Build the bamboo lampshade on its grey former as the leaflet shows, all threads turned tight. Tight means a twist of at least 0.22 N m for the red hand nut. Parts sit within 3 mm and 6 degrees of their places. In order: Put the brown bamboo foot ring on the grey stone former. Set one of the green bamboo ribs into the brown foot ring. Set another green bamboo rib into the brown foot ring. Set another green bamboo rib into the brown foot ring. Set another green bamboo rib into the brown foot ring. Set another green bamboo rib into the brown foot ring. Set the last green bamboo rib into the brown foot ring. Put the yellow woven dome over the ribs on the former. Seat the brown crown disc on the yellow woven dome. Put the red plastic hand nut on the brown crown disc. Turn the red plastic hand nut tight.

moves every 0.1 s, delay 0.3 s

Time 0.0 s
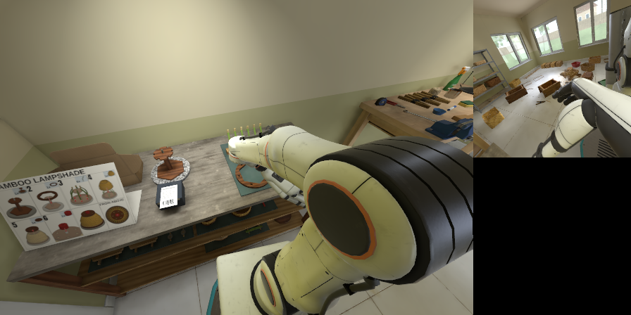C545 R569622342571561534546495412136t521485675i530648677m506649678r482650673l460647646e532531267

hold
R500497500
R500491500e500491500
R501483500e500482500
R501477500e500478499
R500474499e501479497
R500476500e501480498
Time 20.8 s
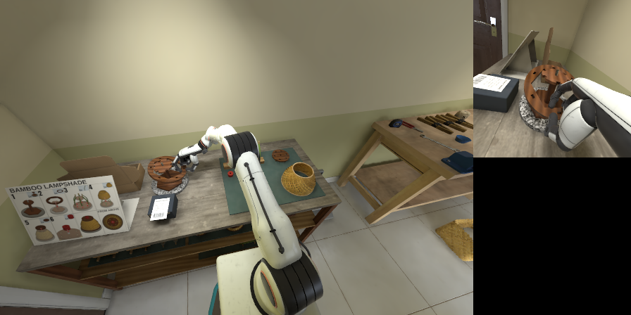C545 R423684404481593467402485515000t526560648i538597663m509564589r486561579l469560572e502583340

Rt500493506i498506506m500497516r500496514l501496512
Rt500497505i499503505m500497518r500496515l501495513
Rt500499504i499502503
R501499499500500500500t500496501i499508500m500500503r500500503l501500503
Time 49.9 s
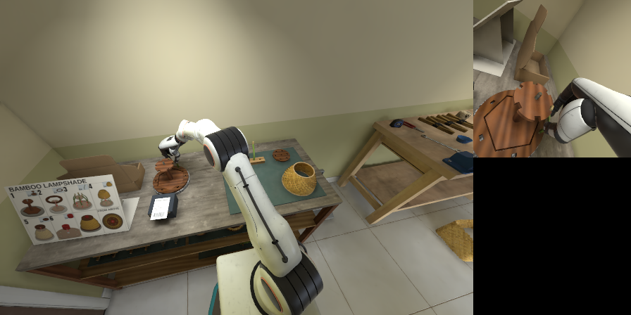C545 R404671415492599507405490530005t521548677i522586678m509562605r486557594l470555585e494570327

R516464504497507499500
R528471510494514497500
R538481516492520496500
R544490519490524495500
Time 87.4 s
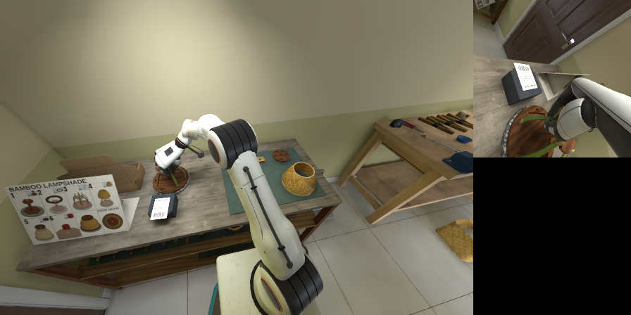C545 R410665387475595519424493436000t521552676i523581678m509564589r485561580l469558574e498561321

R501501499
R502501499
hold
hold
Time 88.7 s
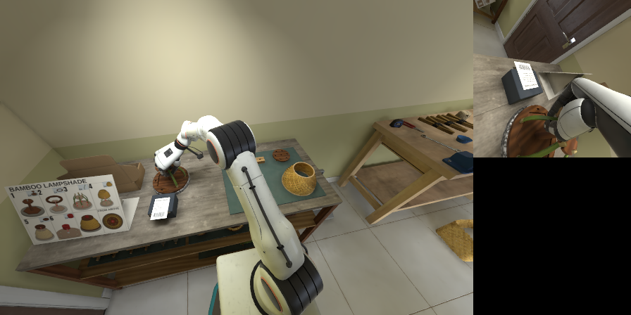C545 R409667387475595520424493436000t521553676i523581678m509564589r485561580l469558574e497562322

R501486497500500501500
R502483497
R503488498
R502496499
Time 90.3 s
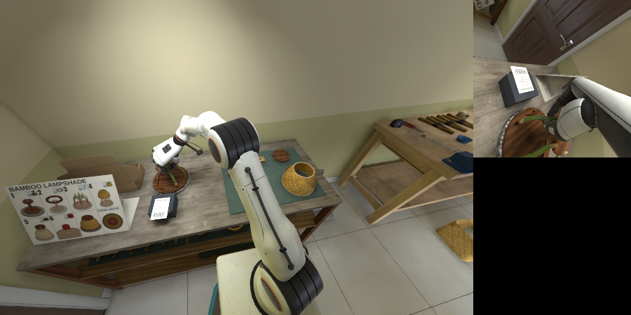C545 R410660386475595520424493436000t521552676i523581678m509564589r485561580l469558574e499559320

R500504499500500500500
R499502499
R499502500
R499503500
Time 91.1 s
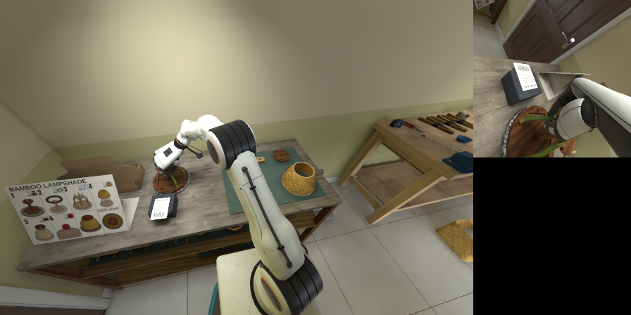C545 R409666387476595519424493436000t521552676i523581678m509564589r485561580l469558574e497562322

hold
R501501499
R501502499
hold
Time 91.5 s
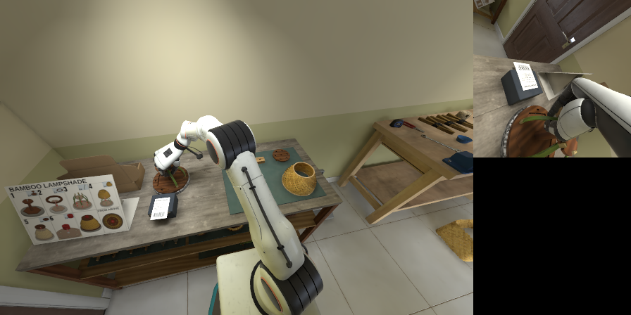C545 R409667387475595519423493436000t521553676i523581678m509564589r485561580l469558574e497562322

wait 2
R502497499
R502492499
R502490500
R502489500
R503486499
R503483497
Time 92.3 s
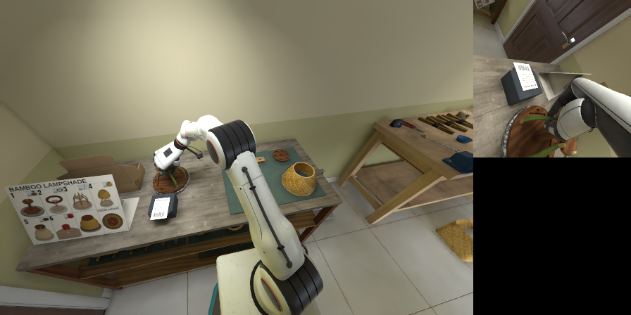C545 R409666387476595519424493436000t521552676i523581678m509564589r485561580l469558574e498561321

R502487497
hold
hold
hold
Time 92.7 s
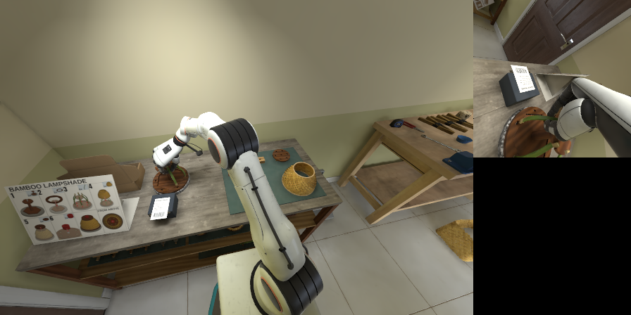C545 R410660386475595520423493436000t521552676i523581678m509564589r485561580l469558574e499559320

hold
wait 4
R502503500500500501500
R503508500500501501500
R504510500
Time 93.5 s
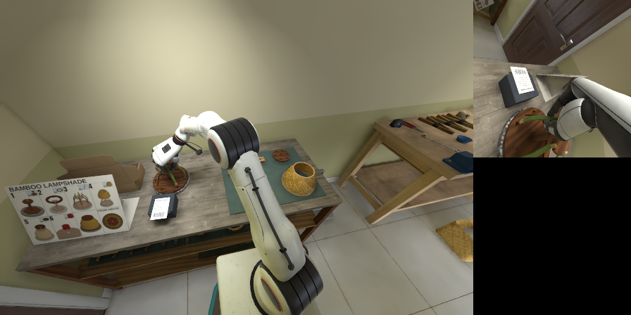C545 R410660386476595519423493436000t521552676i523581678m509564589r485561580l469558574e499559319

R503509500
R501506500
R500504500
R500502500
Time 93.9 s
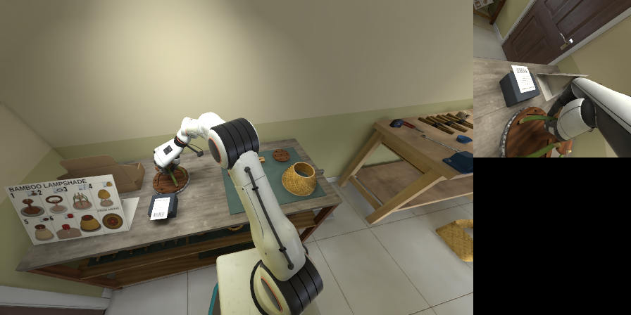C545 R410663386475595519423493437000t521552676i523581678m509564589r485561580l469558574e499559320

R499502499
R499502499
R499503499
R500502499
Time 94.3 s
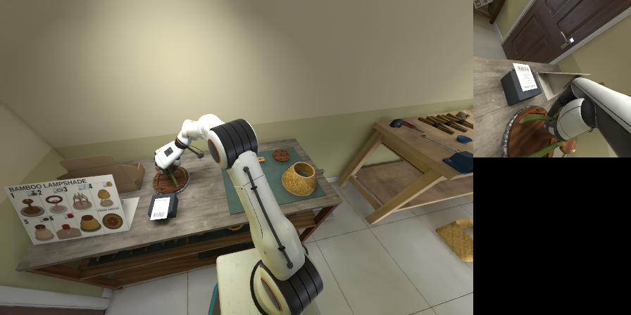C545 R410665387475595519423493437000t521552676i523581678m509564589r485561580l469558574e498561321

R501502499
hold
R502500499
hold
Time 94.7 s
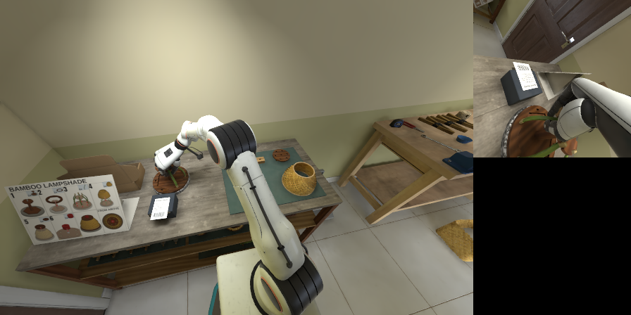C545 R409667387475595519423493437000t521552676i523581678m509564589r485561580l469558574e498561321

hold
R500500502498500500500
R500502504496500499500
R500504505496500499500
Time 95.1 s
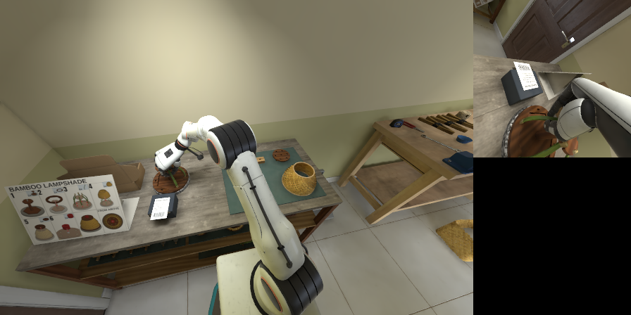C545 R410668387475595519423493437000t521552676i523581678m509564589r485561580l469558574e498562322

R499504504498501499500
R498502500500500498500
R498500498501500497500
R499499500500500499500
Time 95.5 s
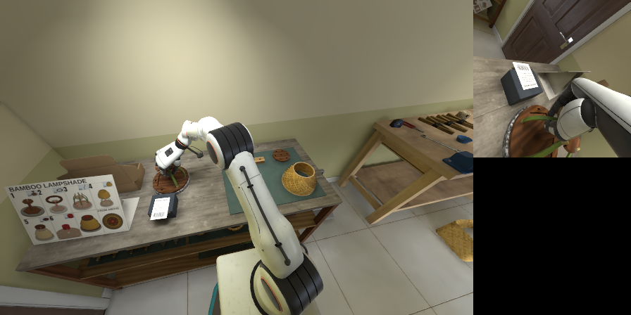C545 R409669388476596515423491437000t521553676i523581678m509564589r485561580l469558574e496565324

R501500501498500501500
R501500501498500500500
hold
hold
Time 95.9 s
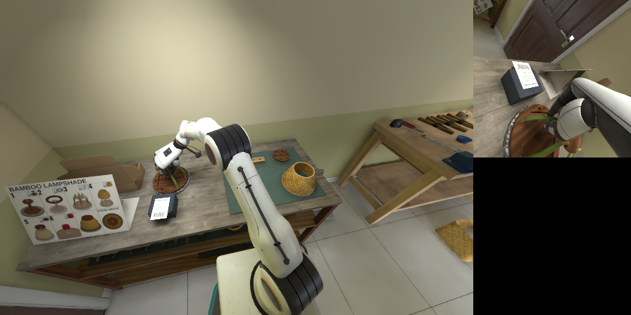C545 R408670389479597514423492437000t521552676i523581678m509564589r485561580l469558574e495567325

hold
Rt501505499i501496499l500499500
Rt500501500i500499500l500500501
Rt500499500i500501500l500501500
Rt500499500i500502500l501501500
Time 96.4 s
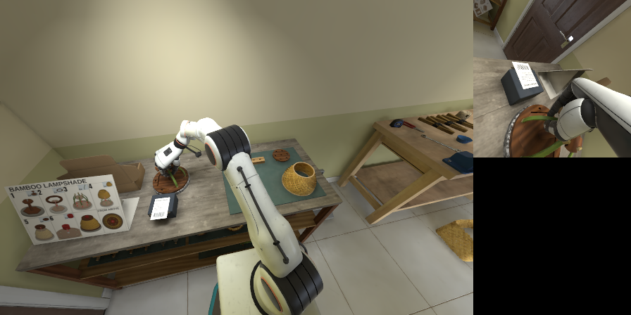C545 R408670389479597513423492437000t522552676i523581678m509564589r485561580l469558574e495568326

Rt500498500i499502500l501500500
Rt500497500i499503500
R501499499
Rm500500503r500499502l501500502
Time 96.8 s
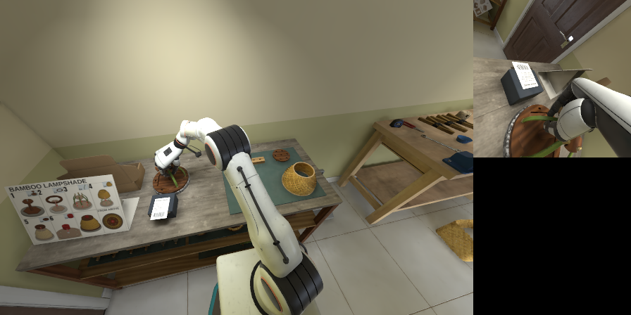C545 R408670389479597513423492437001t522550677i523582678m509564589r485561580l468559574e495568326

Rm500498510r501497509l500500504
Ri500501500m500500508r500499507l501498507
R503491498m500500504r500499504l501499505
R506476496m499498506r500500503
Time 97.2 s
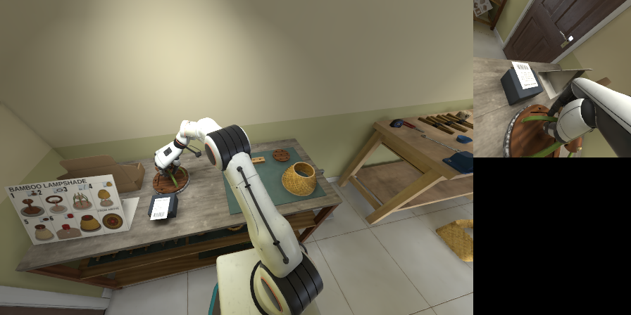C545 R408670389479597513423492437005t521548677i522585678m509564590r485561580l468558574e495568326

R514465500499501499500m499498506l500500502
R526464509498502498500r500500503l500500502
R539472521496504498500m500501503r500500503
R547483529494505497500r500500503l501499501
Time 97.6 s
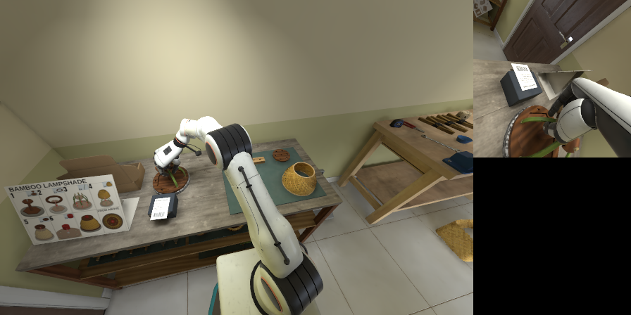C545 R409666388479597513423492437005t521548677i522586678m509562598r486558588l469557581e496565324

R552493534493506496500i501500500m499501502l501499501
R553497535493507496500r500499502l501499501
R554498536494507496500l501499501
R553499536495507496500
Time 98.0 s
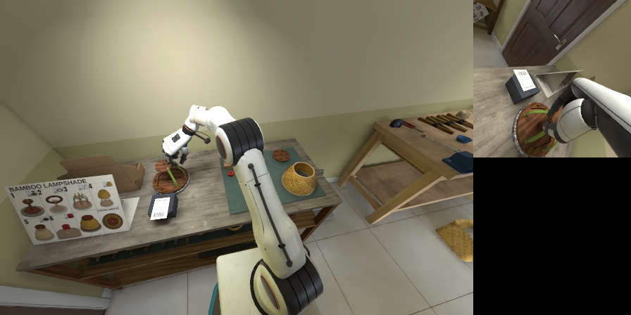C545 R424654396482598510419491442005t521548677i522586678m509561604r486558592l469557583e503562326

R553500536496508496500i499500500
R553499535498508497500
R553499535499508497500
R554499535499509497500
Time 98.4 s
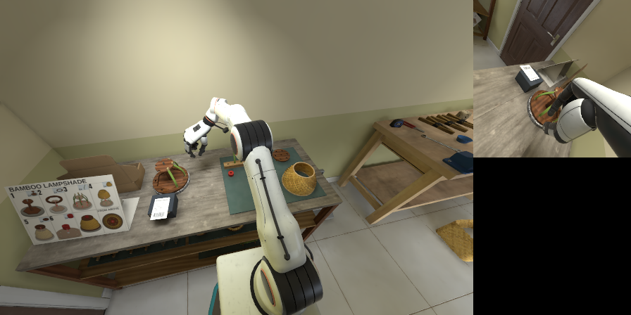C545 R447653411488599502413490452005t521548677i523586678m508562605r486557593l470555584e512569335

R554500534499510497500
R555500532500510497500
R553503527501509497500i501500500
R547507521501508498500
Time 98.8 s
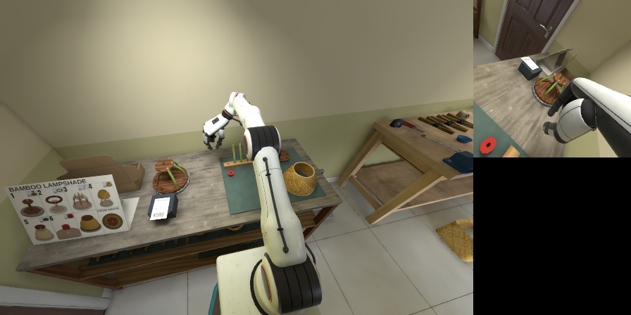C545 R473653429492600500406493465005t521548677i523586678m508562605r486557594l470555584e523582344

R533512514501506498500
R515518506
R502516500
R499508499
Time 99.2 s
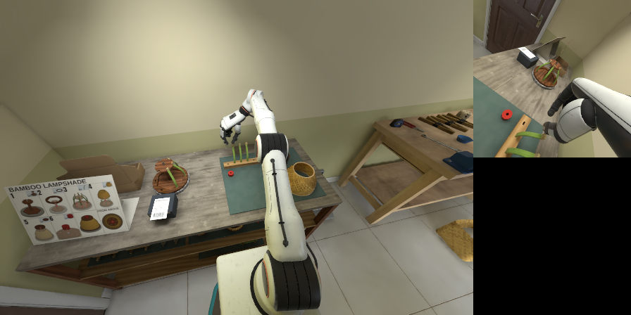C545 R492654439494600501403495477005t521548677i524586678m508562605r486557594l470555584e530589348

hold
hold
hold
hold
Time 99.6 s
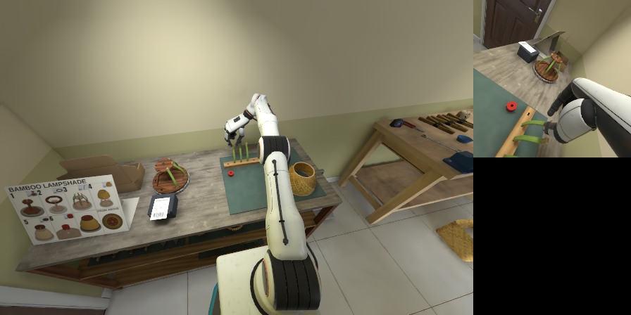C545 R496660441496600501402496479005t521547677i524586678m508562605r486557594l470555584e532592349

hold
hold
Ri499500500
hold
R500499498
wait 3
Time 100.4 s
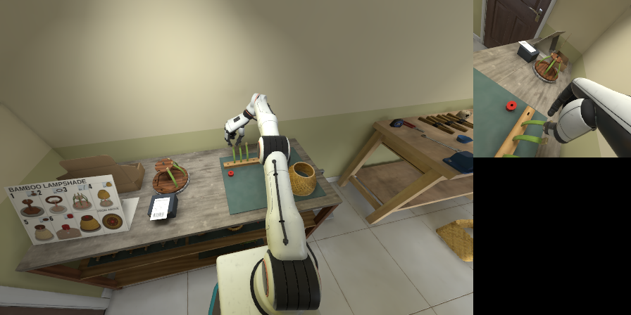C545 R496660441496600501402496479005t521547677i523586678m508562605r486557594l470555584e532592349

R498514497
R496528496
R496530497500501500500
R498522499
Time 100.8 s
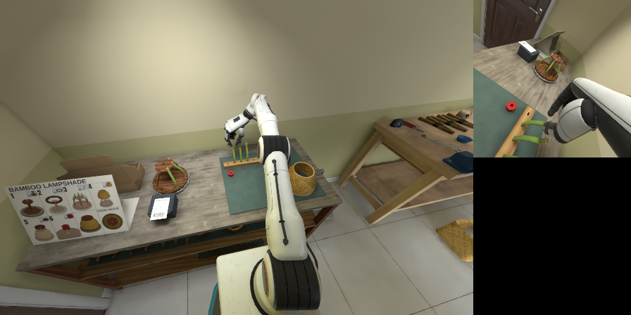C545 R496660441496600502402496479005t521547677i523586678m508562605r486557594l470555584e532591349

R500511498
hold
R501500499
hold
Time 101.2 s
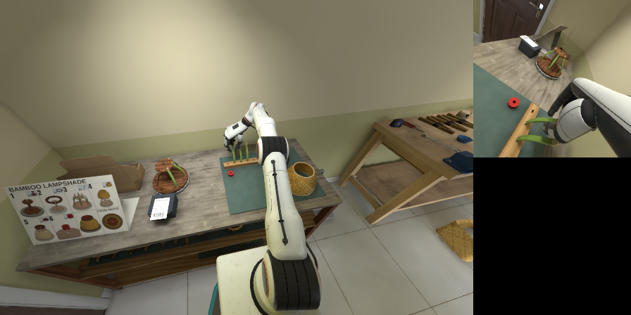C545 R494672440496600501402496480005t521547677i523586678m508562605r486557594l470555584e531593349

Rt500504500i501497500
Rt500506500i501495500
Ri501495500
Rt500500499i500495500
Ri500495500
